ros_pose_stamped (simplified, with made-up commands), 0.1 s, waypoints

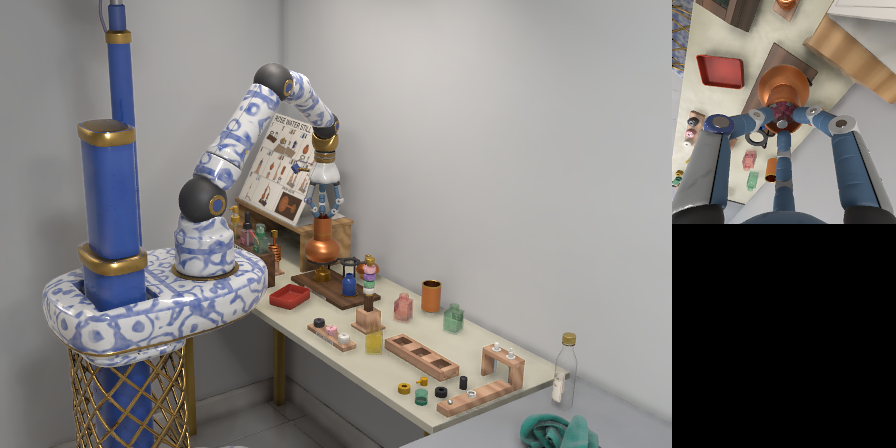R 534 194 217, -2 1 -100, 100 1 -2, 26, tips 0 -22 146, 18 10 146, -17 10 146. Base. Camera -832 -1779 996, 55 77 -32, 82 -58 1
pose: {position: {x: 0.5338, y: 0.1945, z: 0.2174}, orientation: {x: -0.704, y: -0.710, z: 0.003, w: 0.008}}
gripper: {position: 0.0260}
thumb: {thumb_x: 0.0000, thumb_y: -0.0223, thumb_z: 0.1459}
index: {index_x: 0.0179, index_y: 0.0101, index_z: 0.1464}
middle: {middle_x: -0.0174, middle_y: 0.0101, middle_z: 0.1461}
base: {forward: 0.0000, left: 0.0000, turn_left: 0.000}

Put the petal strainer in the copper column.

pose: {position: {x: 0.5339, y: 0.1945, z: 0.2188}, orientation: {x: -0.704, y: -0.710, z: 0.003, w: 0.008}}
gripper: {position: 0.0429}
thumb: {thumb_x: 0.0000, thumb_y: -0.0304, thumb_z: 0.1461}
index: {index_x: 0.0266, index_y: 0.0151, index_z: 0.1466}
middle: {middle_x: -0.0259, middle_y: 0.0152, middle_z: 0.1463}
base: {forward: 0.0007, left: -0.0003, turn_left: 0.000}
